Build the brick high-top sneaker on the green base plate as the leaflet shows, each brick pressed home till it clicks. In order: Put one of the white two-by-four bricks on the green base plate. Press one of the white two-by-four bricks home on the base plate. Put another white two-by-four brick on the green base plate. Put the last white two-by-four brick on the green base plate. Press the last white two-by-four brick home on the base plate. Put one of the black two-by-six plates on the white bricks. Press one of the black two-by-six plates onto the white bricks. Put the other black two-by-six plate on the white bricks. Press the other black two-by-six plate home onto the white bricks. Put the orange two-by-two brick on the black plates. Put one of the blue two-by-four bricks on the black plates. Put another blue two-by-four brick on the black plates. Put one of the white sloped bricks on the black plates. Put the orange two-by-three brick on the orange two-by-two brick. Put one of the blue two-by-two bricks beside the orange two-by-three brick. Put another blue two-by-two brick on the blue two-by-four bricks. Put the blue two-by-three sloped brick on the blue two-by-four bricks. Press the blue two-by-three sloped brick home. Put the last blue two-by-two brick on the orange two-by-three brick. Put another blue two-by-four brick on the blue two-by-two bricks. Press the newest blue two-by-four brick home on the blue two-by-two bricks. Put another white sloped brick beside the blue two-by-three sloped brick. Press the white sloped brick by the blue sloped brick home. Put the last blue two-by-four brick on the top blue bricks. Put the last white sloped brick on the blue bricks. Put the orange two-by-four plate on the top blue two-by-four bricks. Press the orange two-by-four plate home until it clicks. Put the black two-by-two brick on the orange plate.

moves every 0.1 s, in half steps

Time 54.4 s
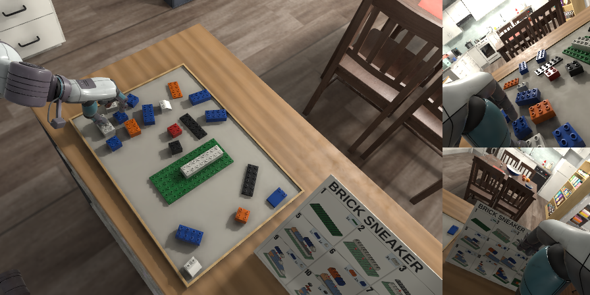C559 R553623246499600500582501557119t521486652i530630654m506630655e505648154 L446700389514598511423517438022t522471653i522411655m508445593e316677416

L475506495
L473504494t499505501
L481502496t499506501
L494500498t499506501
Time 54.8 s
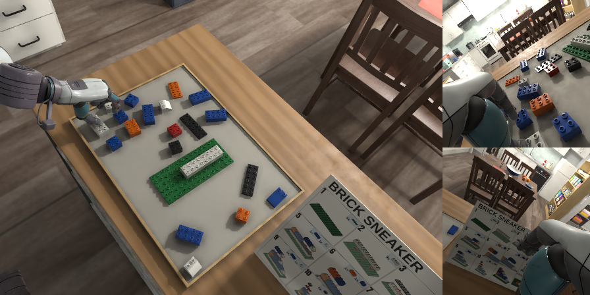C559 R553623246499600500582501557119t521486652i530630654m506630655e505648154 L442700388514598511423518438022t522471653i522411655m508445593e311674415

L500494500t499506501
L502486501498500503500
L505484503491500513500t500501500e528492509
L508484506484500520500t500498500e546496510
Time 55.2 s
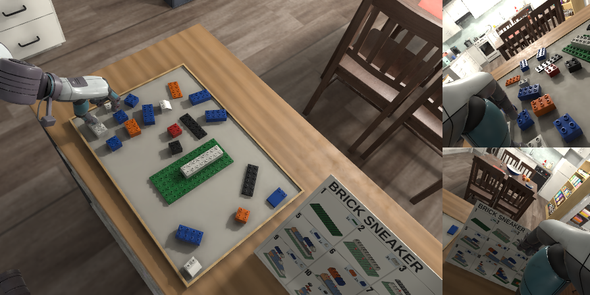C559 R553623246499600500582501557119t521486652i530630654m506630655e505648154 L442698388510599508423513438028t521476654i522411655m508445593e313674416

L508490503486500517500
Lt500498500
hold
hold
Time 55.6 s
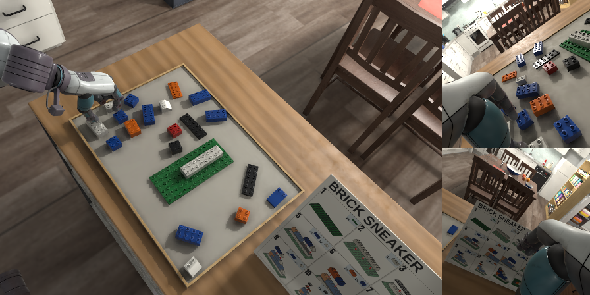C559 R554623246499600500582501557119t521486652i530630654m506630655e505648154 L443697388502600502422503437025t521474654i522411655m508445593e318674417

hold
L500500500
L483502496
L453508487
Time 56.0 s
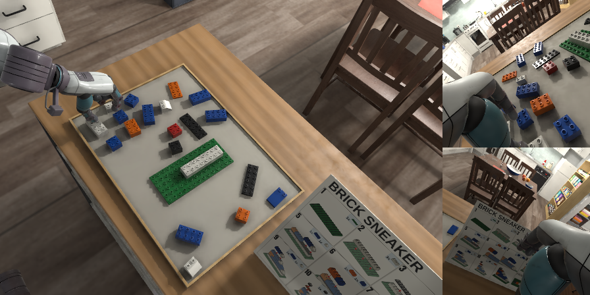C559 R554623246499600500582501557119t521486652i530630654m506630655e505648154 L441697388502600502422503437025t521474654i522411655m508445593e317673417

L446508487
L468504493500502500500
hold
hold
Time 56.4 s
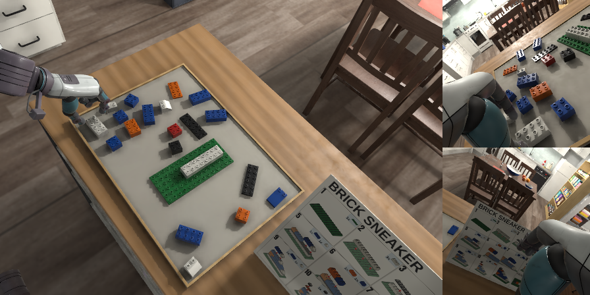C559 R553623246499600500582501557119t521486652i530630654m506630655e505648154 L434698386503600502422504438025t521474654i522411655m508445593e308670415

hold
hold
hold
L497498501
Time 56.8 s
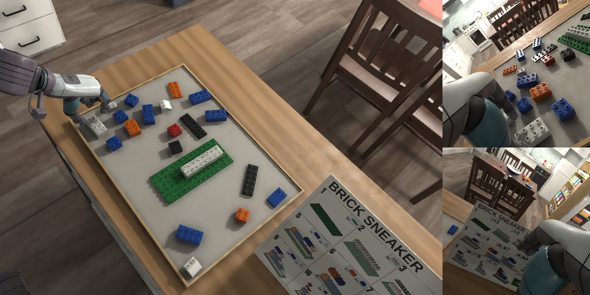C559 R553623246499600500582501557119t521486652i530630654m506630655e505648154 L434698386503600502422503438025t521474654i522411655m508445593e309670415

hold
hold
hold
L505506489500490500500
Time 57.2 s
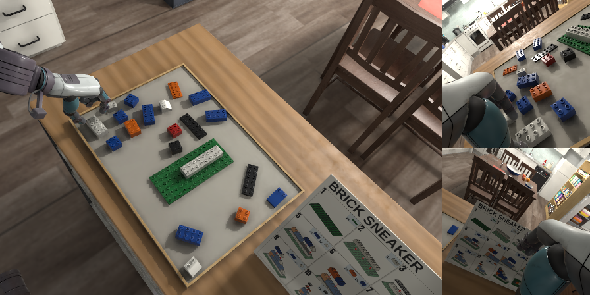C559 R554623246499600500582501557119t521486652i530630654m506630655e505648154 L434698386503600502422503437025t521474654i522411655m508445593e308670415

L510512478500484500500
L510520482500488500500
L505526493t500497500i500501500
L499528497t500494499i500504500
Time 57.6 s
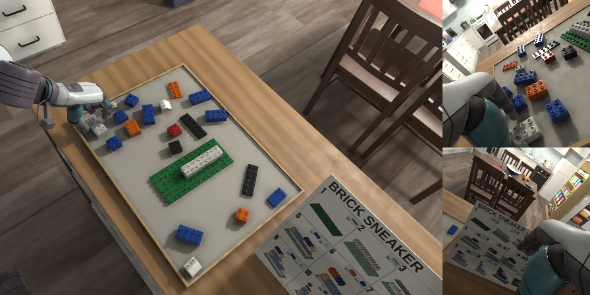C559 R554623246499600500582501557119t521486652i530630654m506630655e505648154 L436703384502600502427503432024t521473654i522411655m508445593e314674416

L498524499
L500514500t500495500i500504500
L500506500i500504500
Lt500497500i500504500
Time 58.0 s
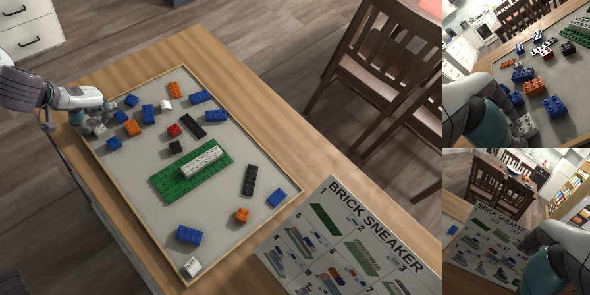C559 R554623246499600500582501557119t521486652i530630654m506630655e505648154 L435705383502600502427503432016t521467653i523416655m508445593e313675415

Lt500496500i500504500
Lt500501500i500501500
Lt501491498i501509498m500500498
Lt502482495i503518495m500501496
Lt503474492i504524492
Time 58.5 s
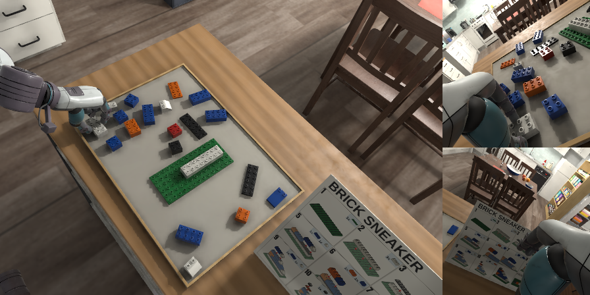C559 R554623246499600500582501557119t521486652i530630654m506630655e505648154 L435705383503600502427503432013t521465653i523419655m509445591e313675415

Lm500500496
L503500499t502475492i504524492m500500496
Lm500500496
Lm500500496
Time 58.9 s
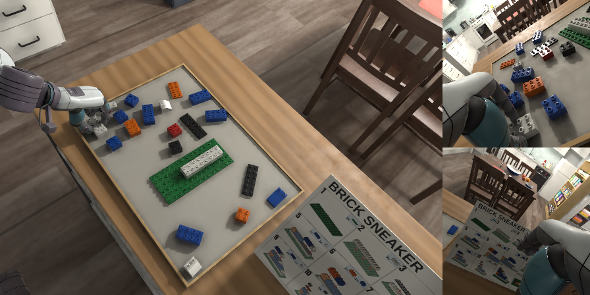C559 R554623246499600500582501557119t521486652i530630654m506630655e505648154 L436705383503600502427503432012t521464653i523419654m509446586e313676415

hold
Lt504475492m500500496
L499494502
L500480500m500500496
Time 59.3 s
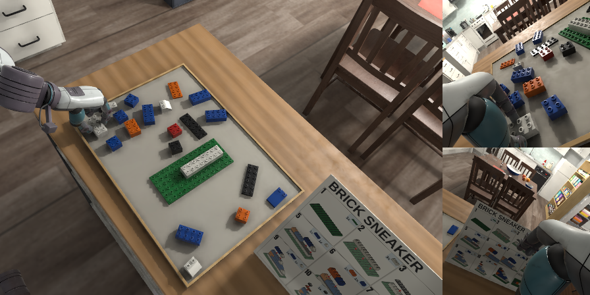C559 R554623246499600500582501557119t521486652i530630654m506630655e505648154 L436705383503600502427503432012t521464653i524419654m509446582e313675415

L505472496500504500500
L515474489500512500500m500499498
L533478477500526500500e530500506
L555476462500542500500e545504509
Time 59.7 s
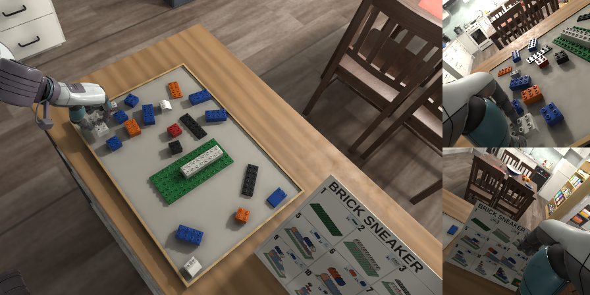C559 R553623246499600500582501557119t521486652i530630654m506630655e505648154 L439700381503600502421504439012t521464653i524419654m509445579e317675416

L572474452500556500500
L582478444498566499500
L584482441498568499500
L584484441498570499500
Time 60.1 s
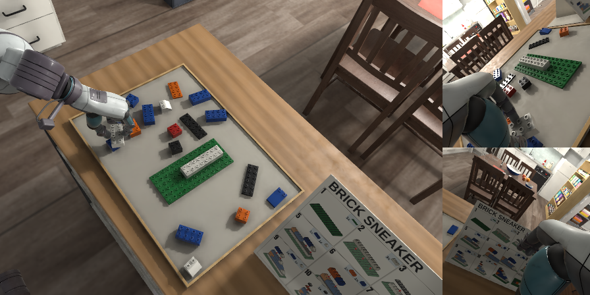C559 R554623246499600500582501557119t521486652i530630654m506630655e505648154 L455695370503600501402503480012t521464653i524419654m509445579e333679418

L587488441498570499500
L587492441498570499500
L587498441498568499500e606518487
L587504441498568499500e609516482
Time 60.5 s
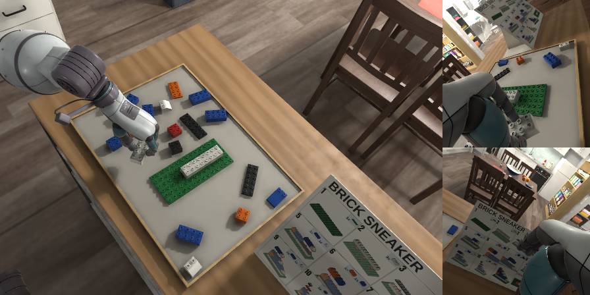C559 R554623246499600500582501557119t521486652i530630654m506630655e505648154 L473693357502600500405502531012t521464653i524419654m509445579e355683416

L584508441497566498500
L576512445498562499500
L562512455498552499500
L544510467498536499500
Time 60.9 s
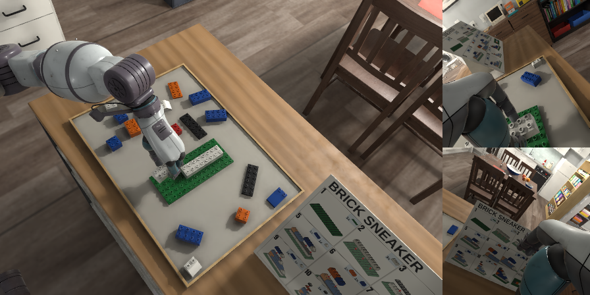C559 R554623246499600500582501557119t521486652i530630654m506630655e505648154 L489695345502600498428503569012t521464653i524419654m509445579e378687410

L526516484498520499500
L511530498
L503540502
L501534503
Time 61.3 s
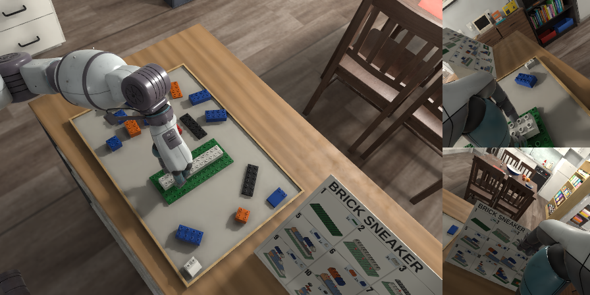C559 R554623246499600500582501557119t521486652i530630654m506630655e505648154 L493701344502600497435504576012t521464653i524419654m509445579e382690407

L502520501
hold
Lt504475492m500499500
hold
hold
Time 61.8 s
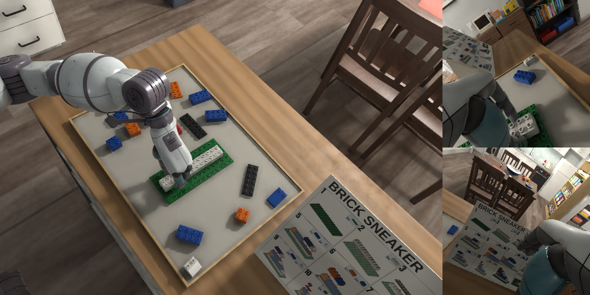C559 R553623246499600500582501557119t521486652i530630654m506630655e505648154 L493703344503600497434504575012t521464653i524419654m509444579e381691407

L501500498
L500498500
L503496502
L507496505501502498500
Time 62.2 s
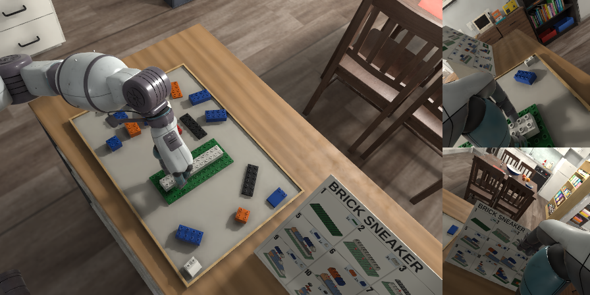C559 R554623246499600500582501557119t521486652i530630654m506630655e505648154 L494702344503600497435504576012t522464653i524419654m509444579e381691407

L505502503
L502508501502500501500
L502506501501496503500
L503502499500496500500t505474492i504525492
